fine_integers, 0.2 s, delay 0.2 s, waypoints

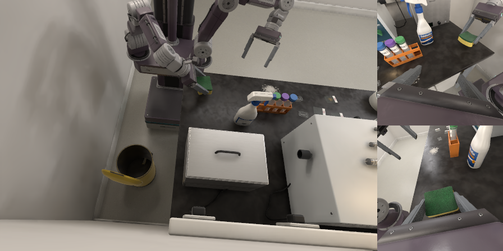R 372 198 954, -12 68 -72, 99 17 -1, 79. L 231 435 1003, 67 -30 -68, -57 -79 -21, 110. Camera 968 102 1716, -44 4 -90, -7 99 8
37230,19760,95429,-16011,-18919,-6337,7852,23132,43528,100281,26583,-9916,12345,11000

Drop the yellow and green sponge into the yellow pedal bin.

40904,11263,97447,-18108,-17134,-7155,7700,23179,43424,100312,26525,-10050,12365,11000
